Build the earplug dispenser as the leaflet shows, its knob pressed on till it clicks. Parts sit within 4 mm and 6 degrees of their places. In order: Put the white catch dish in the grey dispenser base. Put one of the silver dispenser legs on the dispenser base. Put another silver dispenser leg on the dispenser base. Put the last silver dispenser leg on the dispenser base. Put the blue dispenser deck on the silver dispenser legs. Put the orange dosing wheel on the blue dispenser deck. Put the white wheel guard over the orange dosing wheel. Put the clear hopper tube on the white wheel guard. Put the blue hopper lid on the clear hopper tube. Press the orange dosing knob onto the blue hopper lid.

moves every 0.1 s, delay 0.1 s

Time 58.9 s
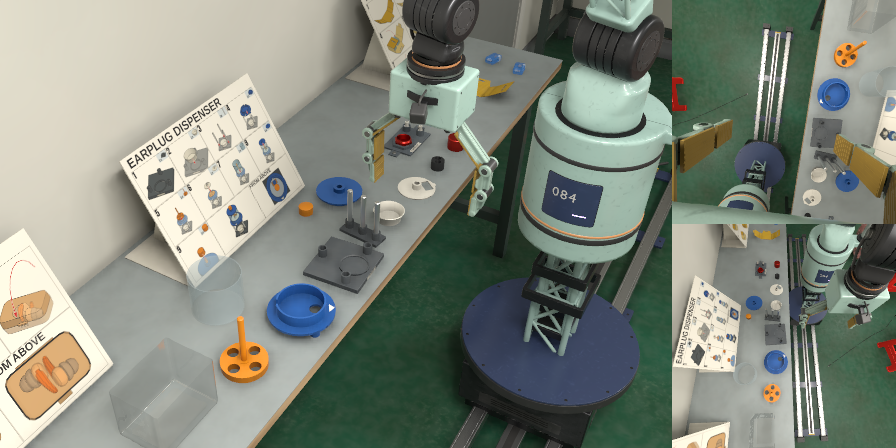C538 R537706534500600500415500552176e597539594

hold
B495500500
B484500500
B469500500
B456500500
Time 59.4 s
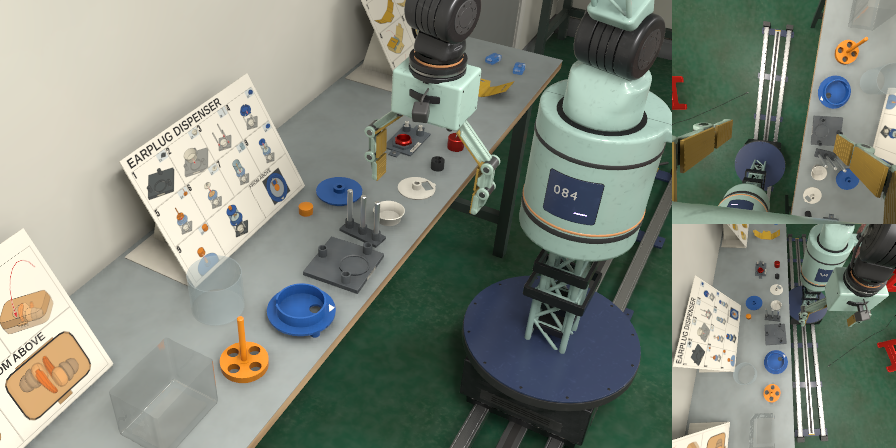C538 R539707538500600501415500552176e598539596

B448499501
B448499501
B453500500
B464500500
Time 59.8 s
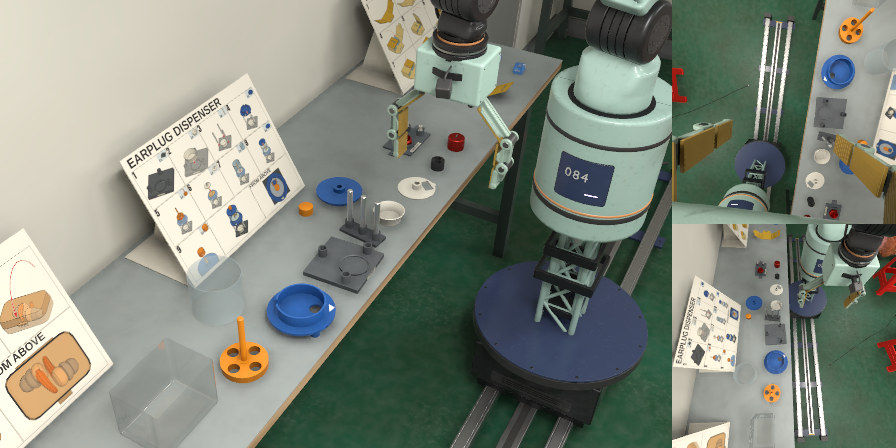C538 R550706556500600500415500552176e609539613

B479500500
hold
hold
hold
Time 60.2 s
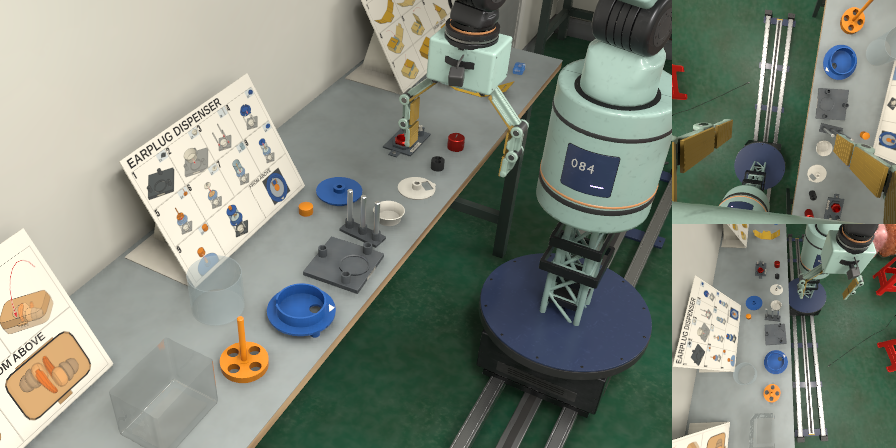C538 R554706562499600499415500552176e615539622

hold
hold
hold
R498505505500501500460
R495512512500502500460
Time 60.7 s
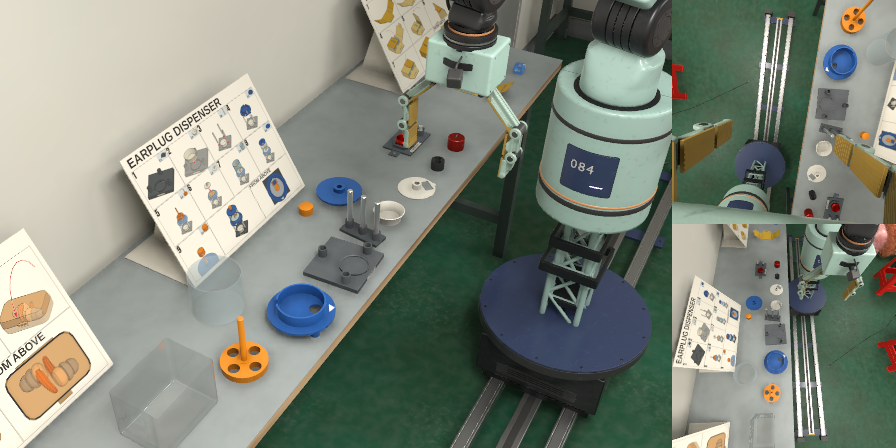C538 R554706562500600500415500552176e614539621

R490522522500505500460
R487530529500508500460
R484535534500510500460
R484536536500511501460
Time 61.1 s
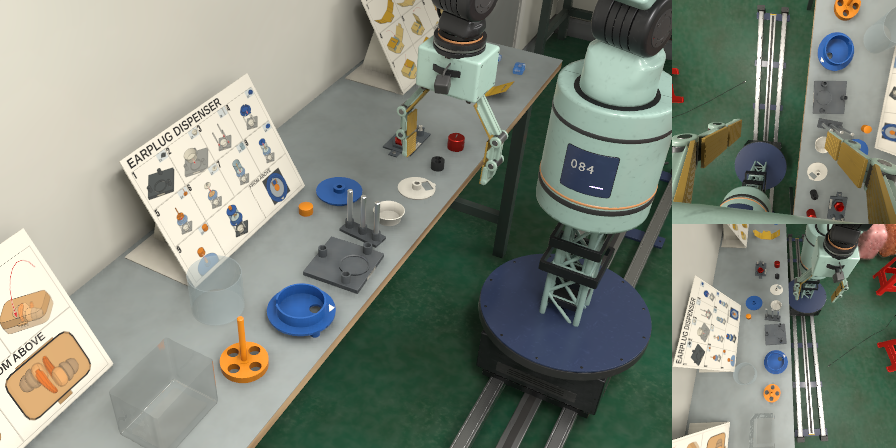C538 R550715570500600500419500558145e608541622

R484536537500511501460
R484537537501510501460
R483538536501510501500
R484537535501511501500
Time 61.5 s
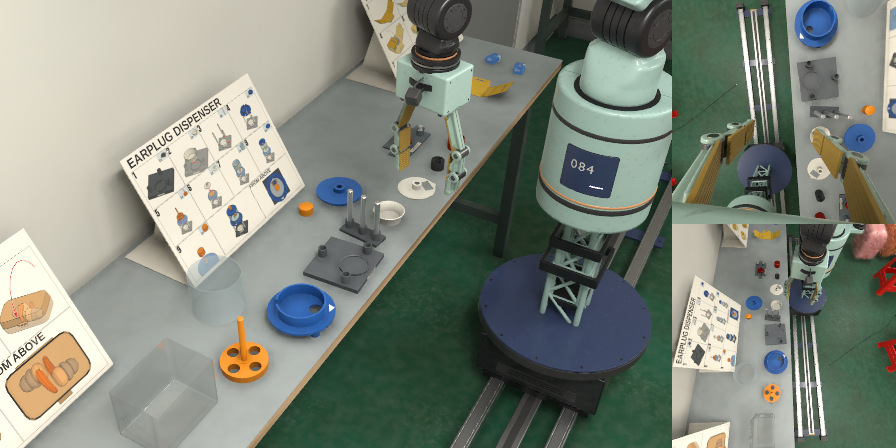C538 R544731586501600499429502570104e595547623

R484537536501511501500
R484538535501510502500
R484539534501510502500
R485540534502511502500
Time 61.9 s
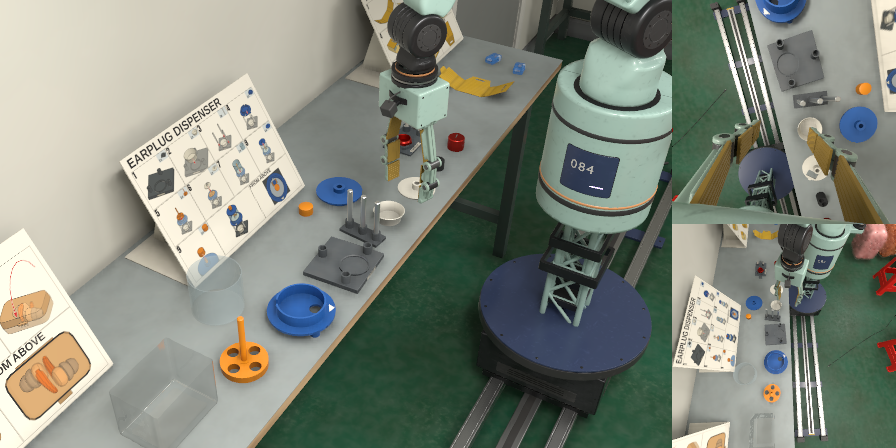C538 R537747601501600499441502580092e579555625

R486539532502511501500
R488537528501509501500
R491529519501506501500
R495520510501503502500
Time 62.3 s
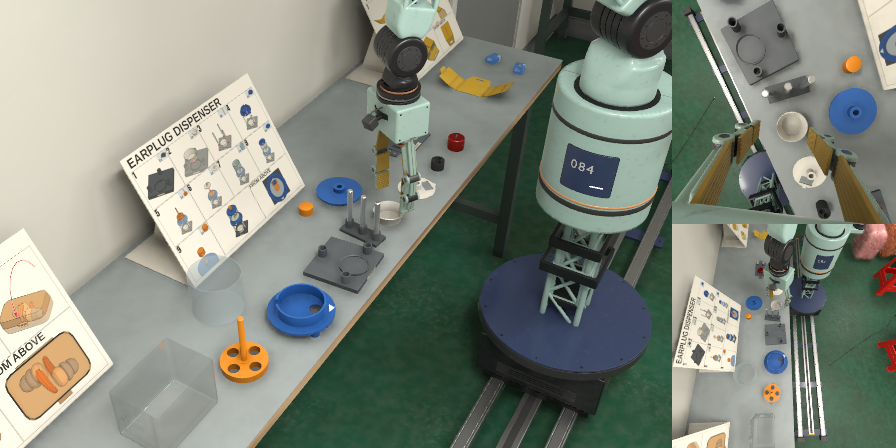C538 R531763614501600499453502589092e563566629

R498509504501501502500
R500503502
hold
hold
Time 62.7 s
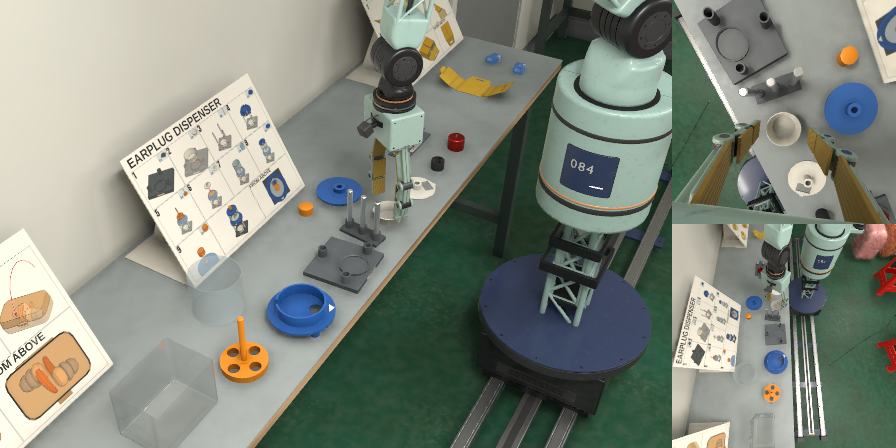C538 R530769617500600499456501590092e558570629

hold
hold
R500507500
R500514500
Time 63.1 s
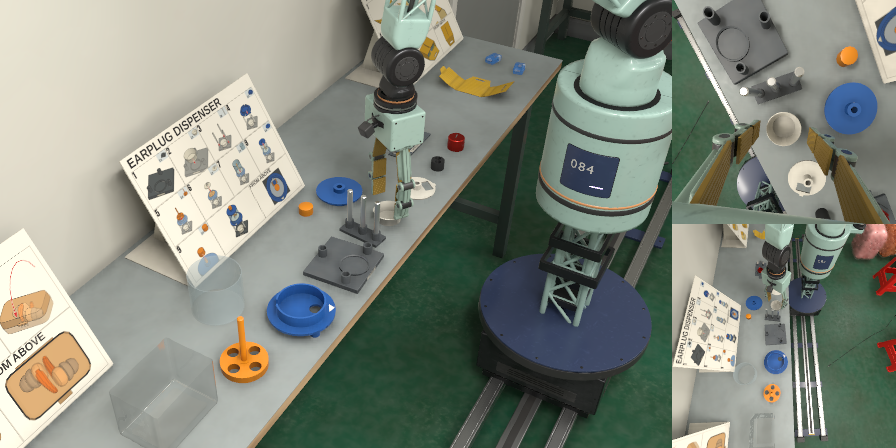C538 R530769617500600500456500590092e558570629

R500516500
R500512500
R500506500
hold
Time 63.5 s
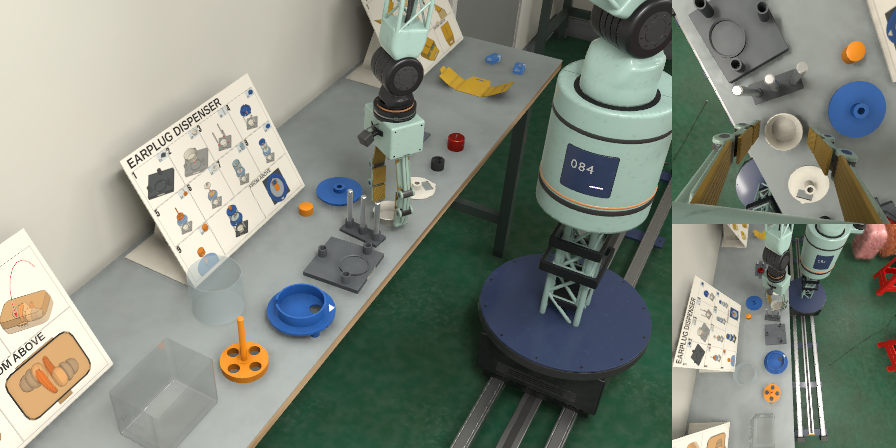C538 R530774617500600500456500590092e554575627

hold
R500500500500500500466
hold
hold
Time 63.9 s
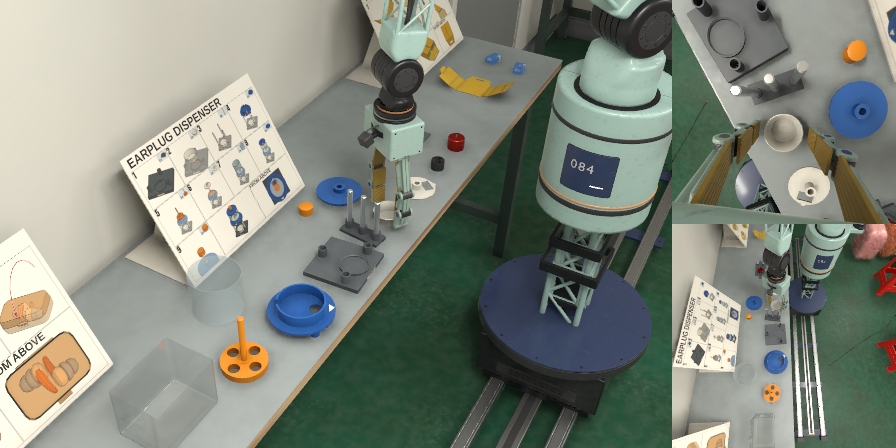C538 R530775617500600500456500590092e554575627

hold
hold
hold
hold
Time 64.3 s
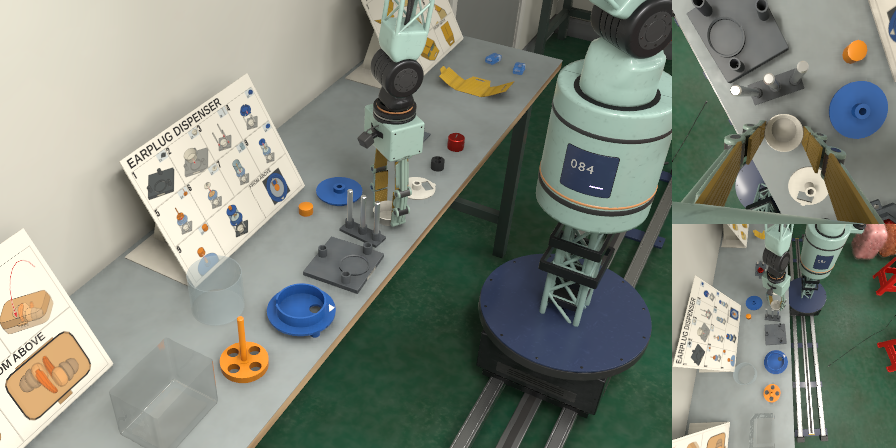C538 R530775617500600500456500590070e554575627

hold
R500493500
R500483499
R499468497
R497458494
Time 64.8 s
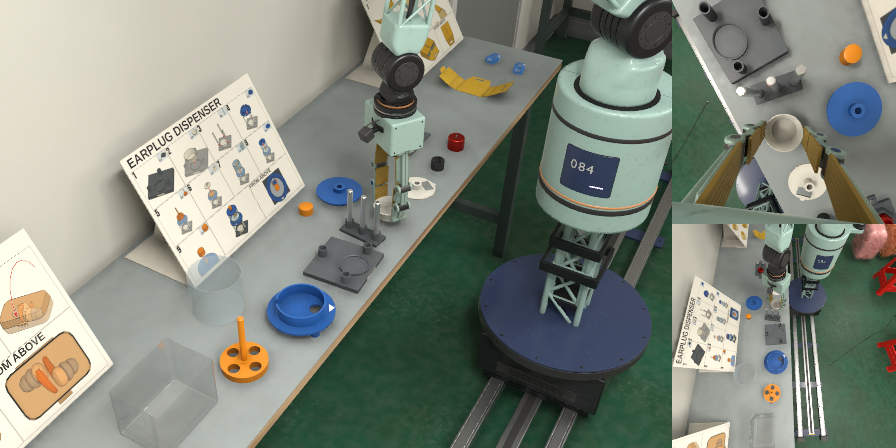C538 R530770617500600500456500590070e556573628

R496451490
R494450486
R491450482
R490452479
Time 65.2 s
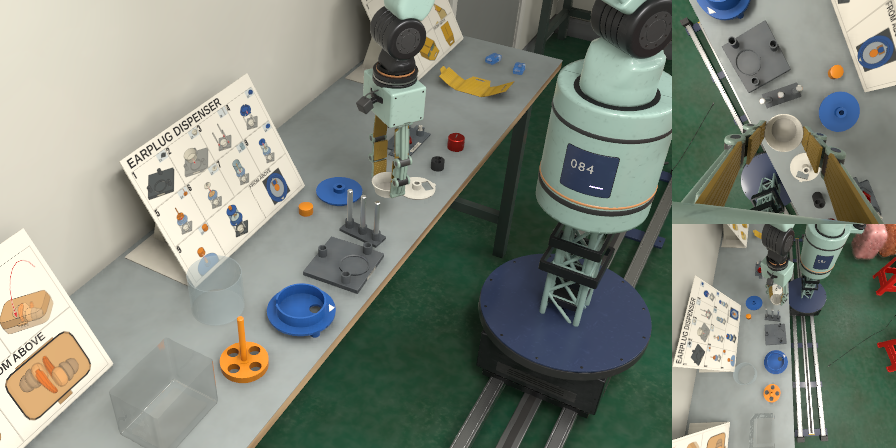C538 R528749612499600500456500590070e571559631

R488454475
R486457471
R484461466
R482468462
